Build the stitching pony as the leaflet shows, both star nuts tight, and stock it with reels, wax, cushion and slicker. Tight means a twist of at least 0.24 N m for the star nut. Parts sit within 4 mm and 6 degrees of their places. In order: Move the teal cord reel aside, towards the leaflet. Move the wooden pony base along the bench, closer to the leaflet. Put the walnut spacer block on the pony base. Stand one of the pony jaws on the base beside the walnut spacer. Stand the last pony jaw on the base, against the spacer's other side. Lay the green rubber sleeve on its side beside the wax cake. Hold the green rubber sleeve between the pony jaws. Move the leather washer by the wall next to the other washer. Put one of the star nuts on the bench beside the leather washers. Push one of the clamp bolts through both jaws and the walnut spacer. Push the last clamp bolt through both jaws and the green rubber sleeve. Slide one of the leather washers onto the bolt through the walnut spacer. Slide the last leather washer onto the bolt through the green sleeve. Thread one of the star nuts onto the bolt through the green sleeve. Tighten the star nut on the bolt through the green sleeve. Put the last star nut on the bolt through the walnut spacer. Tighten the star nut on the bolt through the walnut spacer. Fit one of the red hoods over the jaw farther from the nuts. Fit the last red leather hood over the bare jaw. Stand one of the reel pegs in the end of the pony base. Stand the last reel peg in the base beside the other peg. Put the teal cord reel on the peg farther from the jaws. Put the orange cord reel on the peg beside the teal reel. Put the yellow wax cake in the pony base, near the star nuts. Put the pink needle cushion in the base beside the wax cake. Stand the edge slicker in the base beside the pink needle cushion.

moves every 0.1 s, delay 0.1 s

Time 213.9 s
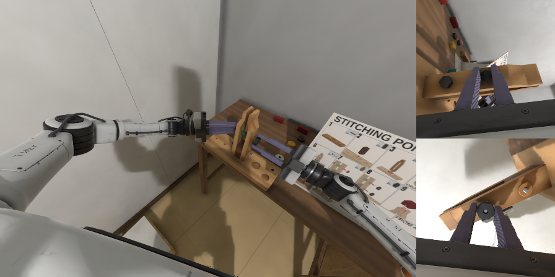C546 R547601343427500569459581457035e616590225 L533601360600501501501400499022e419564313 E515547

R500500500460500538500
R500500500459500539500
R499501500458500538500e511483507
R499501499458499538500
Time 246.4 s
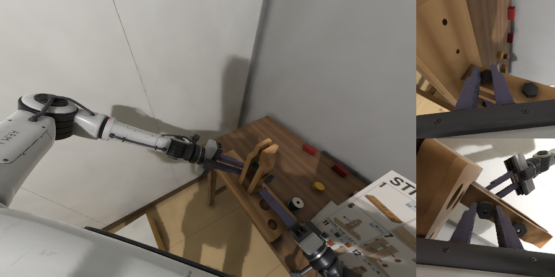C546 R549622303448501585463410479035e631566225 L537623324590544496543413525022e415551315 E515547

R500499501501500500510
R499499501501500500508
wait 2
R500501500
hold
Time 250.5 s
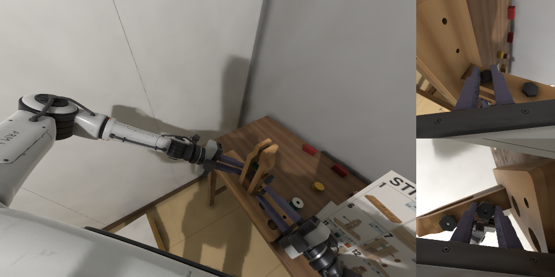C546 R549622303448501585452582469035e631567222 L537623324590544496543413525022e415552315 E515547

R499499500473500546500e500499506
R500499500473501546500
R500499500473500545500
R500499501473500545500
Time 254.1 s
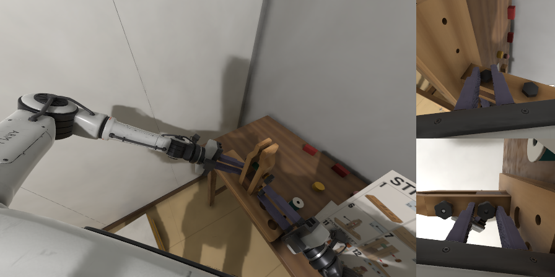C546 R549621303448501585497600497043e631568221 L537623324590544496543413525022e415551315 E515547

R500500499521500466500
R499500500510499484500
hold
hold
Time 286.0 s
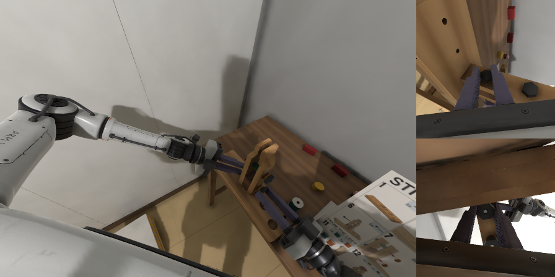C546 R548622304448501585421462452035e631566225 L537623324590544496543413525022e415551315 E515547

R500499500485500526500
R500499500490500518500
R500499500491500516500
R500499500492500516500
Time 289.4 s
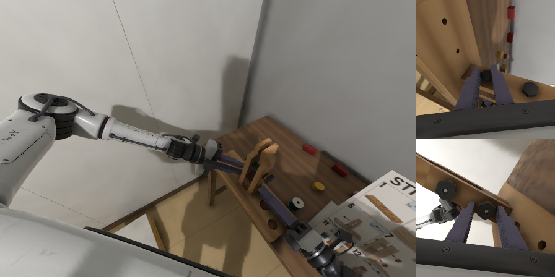C546 R548621304448500585536591521044e631568221 L537623324590544496543413525022e415551315 E515547

hold
R500500500
hold
R500500500500500500479
hold
R500500500
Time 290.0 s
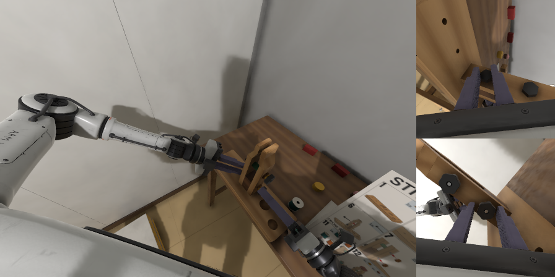C546 R548621304448500585543586526044e630568221 L537623324590544496543413525022e415551315 E515547

hold
hold
hold
R500499500494500510500
R500499500482500528500
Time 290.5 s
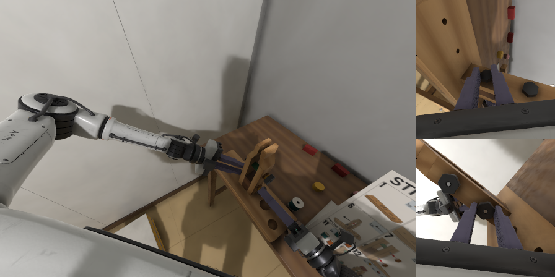C546 R548621304448500585543586526034e630568221 L537623324590544496543413525022e415551315 E515547

R500500500475500541500
R500500500473500545500e500497506
R500500500473500545500
R500499500473500545500
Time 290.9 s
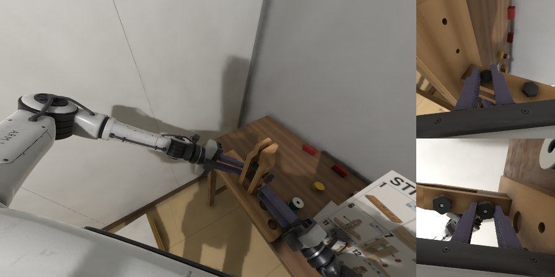C546 R548622304448501586491599494034e630568222 L537623324590544496543413525022e415551315 E515547

R500499499473500546500
R500499499473500546500
R500499499473500545500e500498506
R500499500473500545500
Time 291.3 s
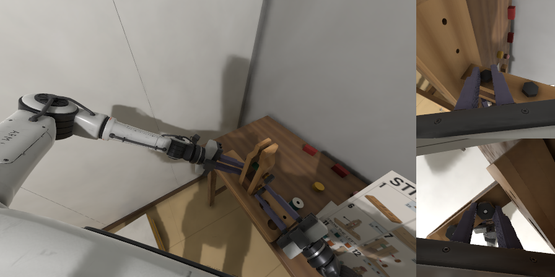C546 R548622304448501585433561458034e631568223 L537623324590544496543413525022e415551315 E515547

R500498500477500539500
R500500500508500486500
R500500500518500472500
hold
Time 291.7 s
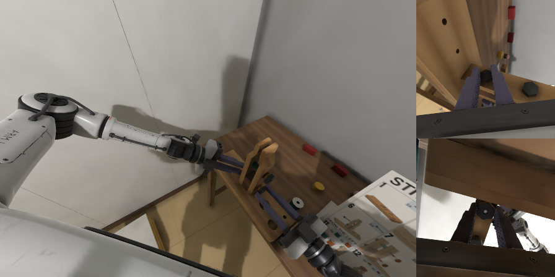C546 R548622304448502585418527449034e631567224 L537623324590544496543413525022e415551315 E515547

hold
hold
R500500500494500510500
R500499500488500520500
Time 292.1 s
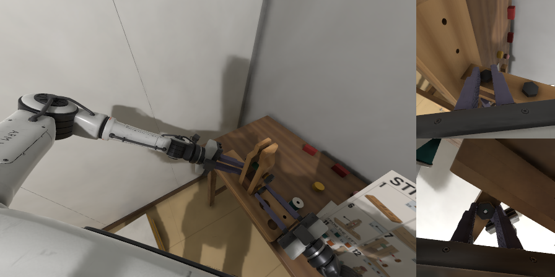C546 R548622304448501585421538451034e631567224 L537623324590544496543413525022e415551315 E515547

R500499500486501524500
R500499499486501524500e500498505
R500499499486501524500
R500499500487501523500
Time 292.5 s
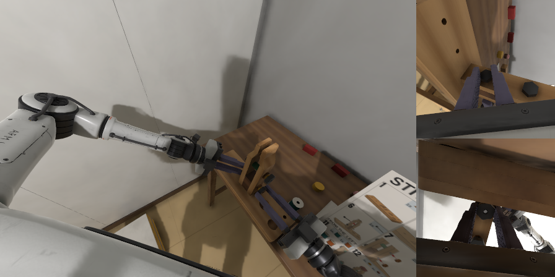C546 R548622304448502585415502448034e631567224 L537623324590544495544414525022e415551315 E515547

R500499500492501515500
hold
R500499499499500503500
hold
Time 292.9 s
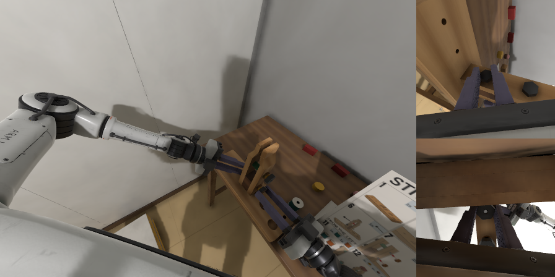C546 R548622304448501585416479449034e631566225 L537623324590544495544414525022e416551315 E515547

hold
R500499499493500512500
R500499499487500523500
R500499499485501526500
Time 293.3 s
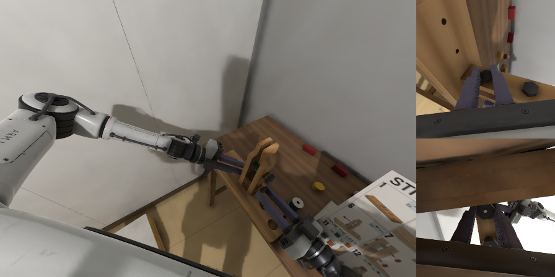C546 R548622304448501585419467451034e631566225 L537623324590544496544414526022e416551315 E515547

R500499499485501526500
R500500499484500526500
R499501499485500524500
R499500499491500515500
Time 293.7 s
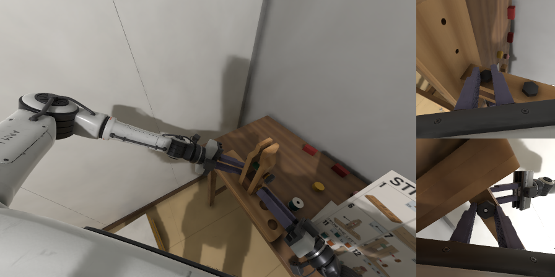C546 R548621304448501585438431463036e631566225 L537623324590544496543413525022e415551315 E515547

R499500499497500506500
hold
hold
R500500499499500501534 L499500500500500501511
hold
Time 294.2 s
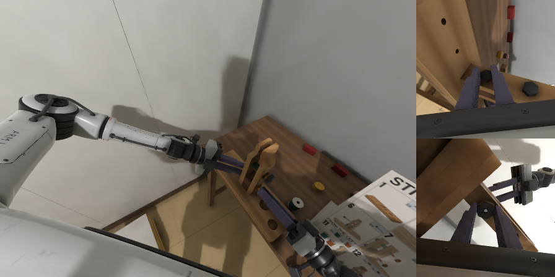C546 R548622304448501586444424467034e630567225 L537623324590543496543413525022e415552315 E515547

hold
L500499500500500500500
hold
hold
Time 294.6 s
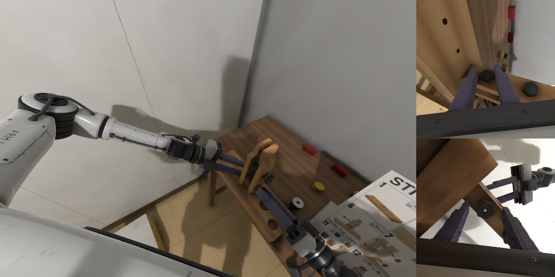C546 R548622303448501586445423467068e631567225 L537623324590544496544414525033e415551315 E515547

R502500497 L498500503
R506499491 L495500509
R516497492495504497500 L485499511
R528491499486510492500 L471497507
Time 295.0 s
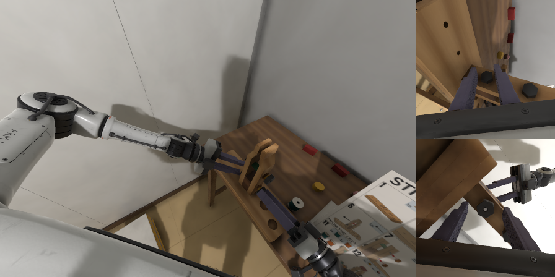C546 R549621302448501586445423467068e631566224 L536623326590544496544413525033e415550315 E515547

R530487506482513490500 L466496500
R522488509483511491500 L470496491
R518491512485509493500 L476497487
R517491513487509493500 L477497486
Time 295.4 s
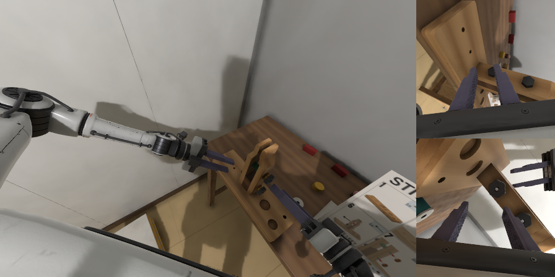C546 R561617303465527590432427495068e636553212 L523621326590544496543413525033e406546311 E515547

R517491514487509493500 L476497485
R519491517487509493500 L476497485
R520491520487509493500 L477497485
R520491521486508493500 L477497485
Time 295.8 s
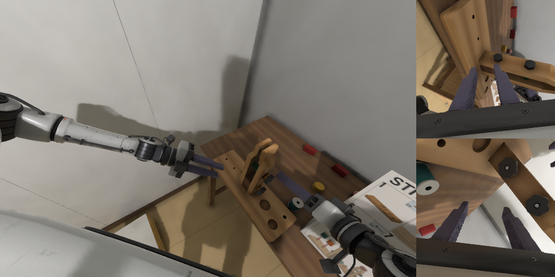C546 R569612310481547586425436518068e637547213 L512620319590544496544413525033e396543305 E515547

R521491524486509493500 L477497486
R526489531485511492500 L480498488
R530486538483512491500 L484498490
R532485544483512491500 L490499494
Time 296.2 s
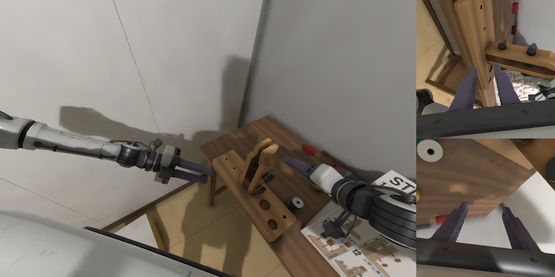C546 R579608322498566575423451541068e636540226 L502619313590544496543413525033e387541298 E515547

R534486546483512491500
R539494545483512491500e475476550
R543503542484511491500
R546516536487509492500
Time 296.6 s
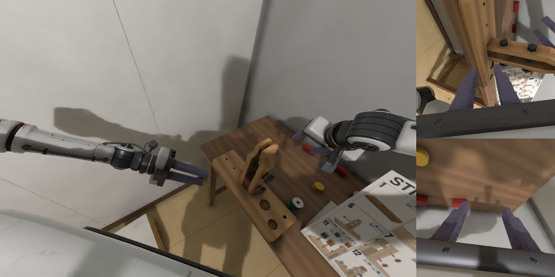C546 R594602342520582554427476564068e627529249 L500618312590544496544413525033e385540295 E515547

R547529529490508494500
R548539523493506495500
R545543519495504496500
R539544514496504497500
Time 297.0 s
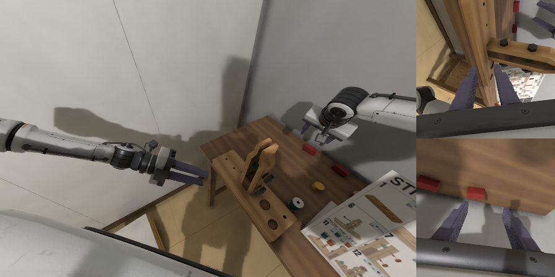C546 R614612356534587536434494575068e617533264 L500618312590544496544414525033e385540295 E515547

R531541510497503497500
R518532505
R507522501
R502512499
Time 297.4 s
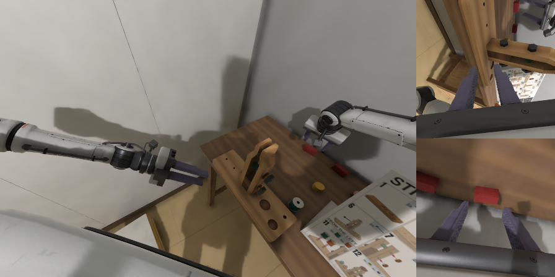C546 R627628361538588530437500578068e610543270 L500618312590544496544414525033e385540295 E515547

hold
hold
hold
hold
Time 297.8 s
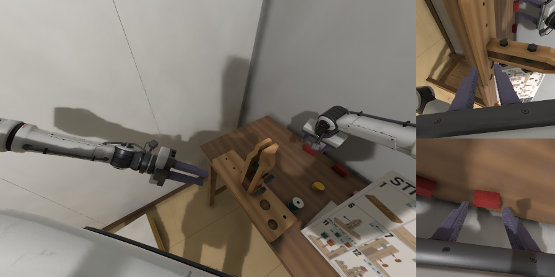C546 R627631361538587531437500578068e610545271 L500618312590544495544413525033e385540295 E515547

hold
R500503500
R501507500
R501512501
R500516501e494506503
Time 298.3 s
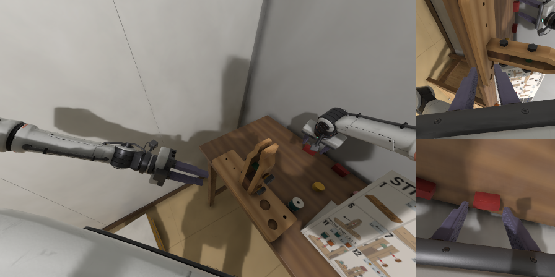C546 R627633361538587531437500578068e610546271 L500618312590544495544414525033e385540295 E515547

R500514500
R500509500
hold
hold
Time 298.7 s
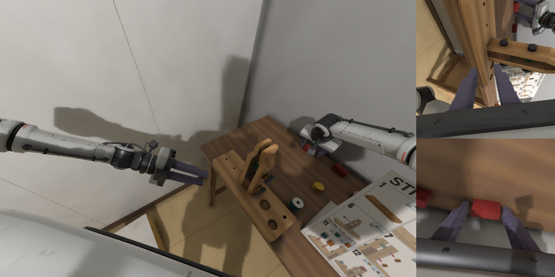C546 R627639361538587531437500578068e607549272 L500618312590544496544413525033e386540296 E515547

hold
R501500500500500499460
R500500500500500500460
R500500500500500500460
hold
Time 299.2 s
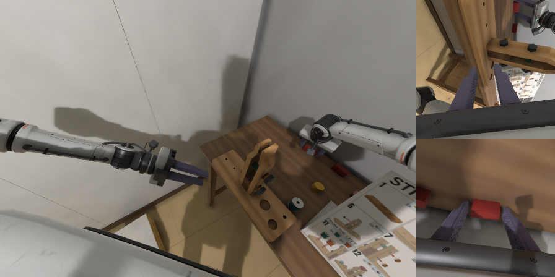C546 R627639361539587531437500578068e607549272 L500618312590544495544414525033e386540295 E515547

R500500500500500500460
R500500500500500500490
R500497500500500500490
R500492499500500500490
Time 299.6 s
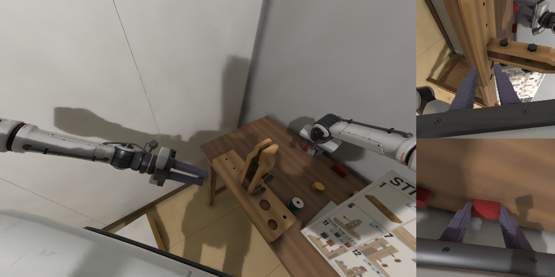C546 R627639361539587531437500578053e607549272 L500618312590544495544413525033e386540295 E515547

R496480498500498501500
R489466495499496501500
R481456491498493501500
R472452487497489502500e517467483
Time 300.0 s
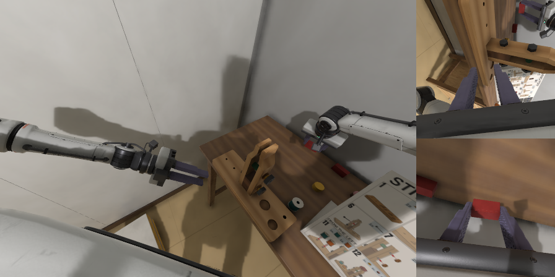C546 R624628359537587532434500575053e611544269 L500618312590544495544413525033e385540295 E515547

R467451484496486502500e515467483
R464452482496485502500e513471482
R462454481497483502500
R459457479497481502500
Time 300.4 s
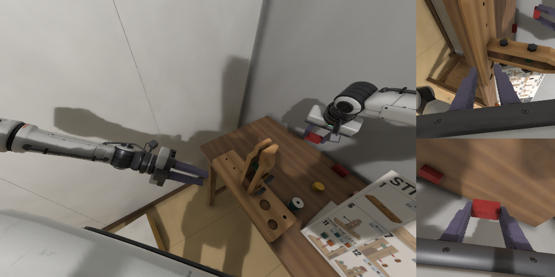C546 R609606352527589536419501559053e618530262 L500618312590544495544413525033e386540296 E515547

R456460478498479502500
R454462477498477502500
R452464475498476502500
R451466474499475502500e504485487
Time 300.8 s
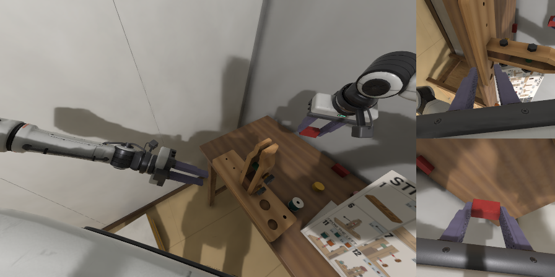C546 R590588342513591541404500529053e623522254 L500618312590544495544413525033e386540296 E515547

R450468474500475502500e502485489
R448470474500475502500
R446473475500474502500
R443477476501474501500
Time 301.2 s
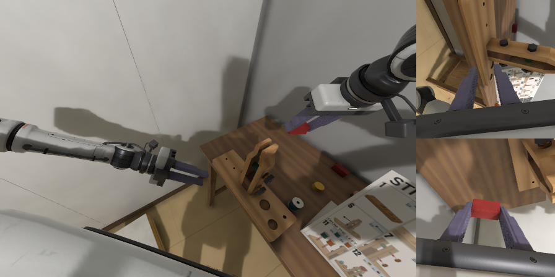C546 R568575331495590543400499492053e624516249 L500618312590544495544413525033e386540296 E515547

R442483478503475501500
R443488480504476502500e493494508
R454494485504480502500e493495508
R471499491503488501500
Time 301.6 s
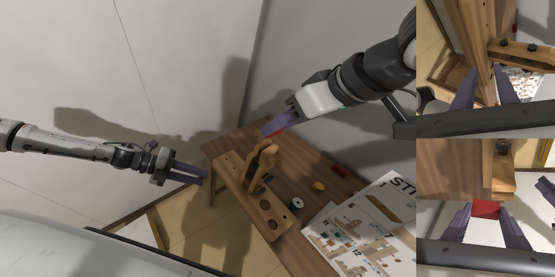C546 R544568322479588543410499457053e621513252 L500618312590544495544413525033e386540296 E515547

R485501495501494501500
hold
hold
hold
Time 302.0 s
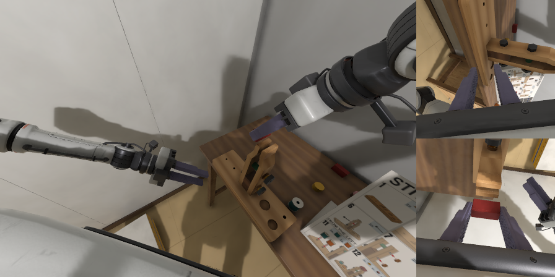C546 R538568320474587542414499449053e620513253 L500618312590544496544413525033e386540296 E515547

R501500500499500501500
R503500499498500503500
R504500498498500504500
R504500497498500504500
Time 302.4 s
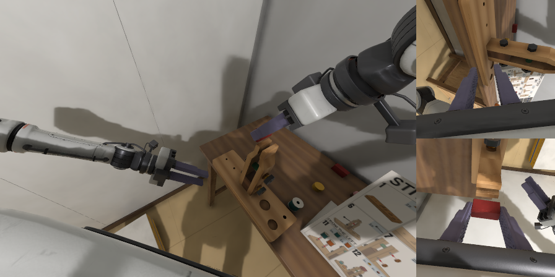C546 R539568319472587540414496449053e621514253 L500619312590544495544413525033e386540295 E515547

R503500496497500503500
R503501497497500503500
R503503497498499503500
R503504497498499504500
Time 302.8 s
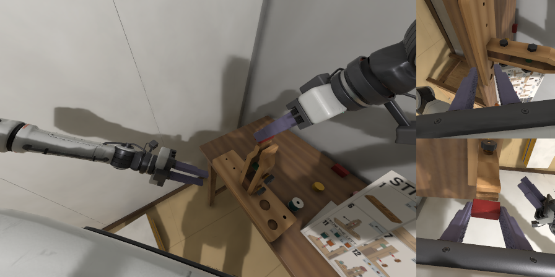C546 R540568318467587537414489449053e623516250 L500618312590544495544413525033e386540295 E515547

R502504498
R501504500499500501500
R500504500
R499503499
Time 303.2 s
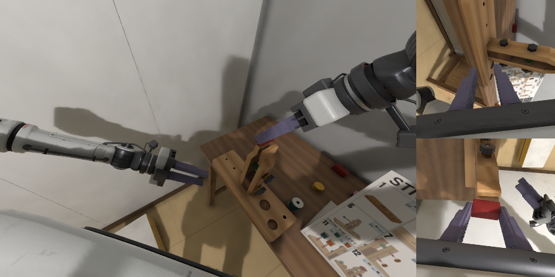C546 R541570317464586535415485449053e625519249 L500618312590544495544413525033e386540296 E515547

hold
R498501499
R498501499501500499500
R498501499503500496500
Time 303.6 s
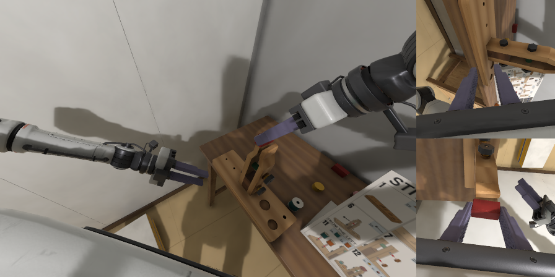C546 R540571317464587535415486449053e625519249 L500618312590544495544413525033e386540296 E515547

R498501499503500495500
R499501500503500494500
R500502500503500495500
R499504500503500496500
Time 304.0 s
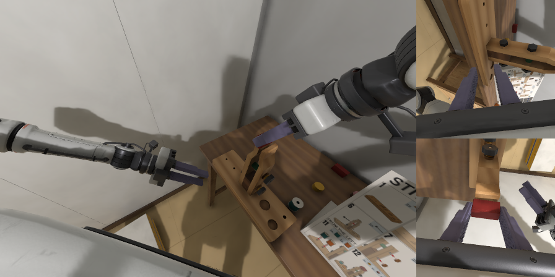C546 R540571317471587540414495449053e623517251 L500618312590544495544413525033e386540296 E515547

R499505500502500497500
R500507500 L500500500
R501509500
R501506500
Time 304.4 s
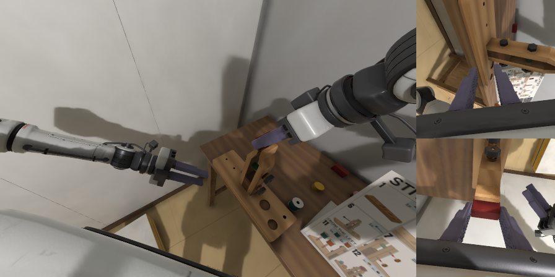C546 R540573317475587542414500449053e622516252 L500618312590544495544413525033e386540295 E515547

R500505500
R500506500
R500506500
R500504500e499499500
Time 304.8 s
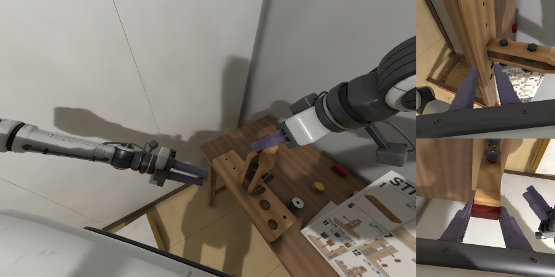C546 R540576317474587542414499449053e623517252 L500618312590544495544414525033e386540295 E515547

R500503500e498497500
R500502500
R500503500
hold
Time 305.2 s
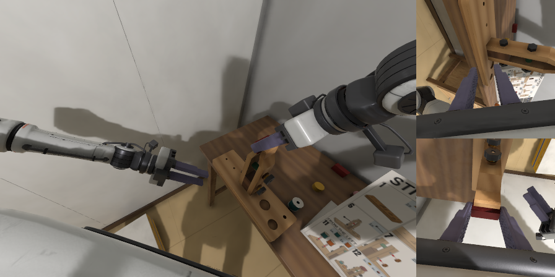C546 R540577317475587542414500449053e623517252 L500618312590544495544413525033e386540296 E515547

hold
R500500500500500500500
hold
hold
hold
R500500501500500500515
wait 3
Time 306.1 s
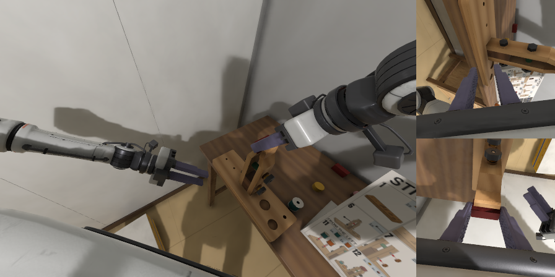C546 R540577317475587542414500449053e623517252 L500618312590544496544413525033e385540295 E515547

hold
hold
R501498498
R502493496499500500500
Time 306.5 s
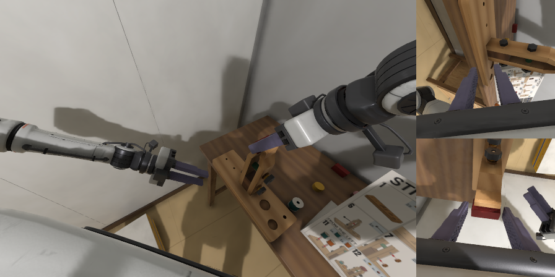C546 R540577317475587542414500449068e623517252 L500618312590544496544413525033e385540295 E515547

R506486493499503501500
R512478491498511504500
R516476492495520507500
R517485496493528509500
